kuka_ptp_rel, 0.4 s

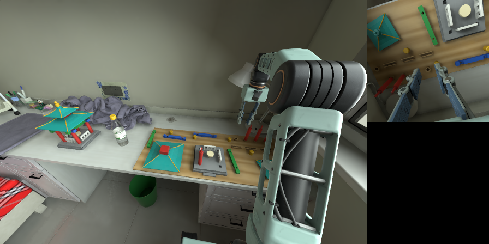R joints 7 30 -5 69 2 82 -12, 577 -92 211, -2 0 -100, -1 100 0, 35. Torso joints 218. Base. Camera 6 148 589, 79 12 -59, 15 -99 0

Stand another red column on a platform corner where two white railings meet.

PTP_REL {A1 5.55, A2 13.37, A3 -0.30, A4 -19.83, A5 1.07, A6 6.47, A7 -4.85}
